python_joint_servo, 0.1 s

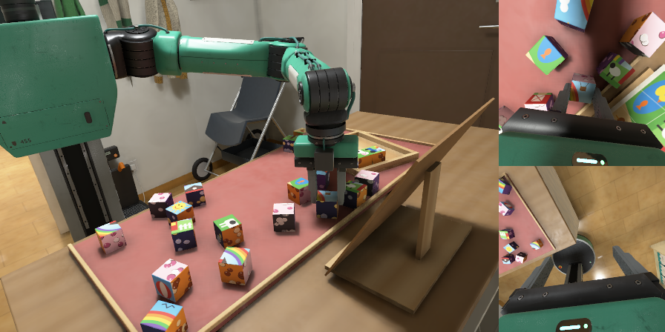R joints 115 45 -89 107 -67 102 -115, 514 -199 330, 0 0 -100, 0 -100 0, 110. L joints 72 60 -74 88 80 -90 162, 620 442 47, 0 1 -100, 70 71 1, 39. Torso joints 587. Base. Camera 1077 72 385, -83 38 -41, 46 88 -11
right.servo_j([2.014, 0.781, -1.560, 1.865, -1.172, 1.782, -2.012])
right.gripper.move(0.110)
left.servo_j([1.248, 1.048, -1.292, 1.534, 1.401, -1.567, 2.825])
left.gripper.move(0.039)
torso.move(0.587)
base.move(0.000, 0.000, 0.000)

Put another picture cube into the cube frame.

left.servo_j([1.260, 1.049, -1.285, 1.539, 1.407, -1.585, 2.826])
left.gripper.move(0.035)
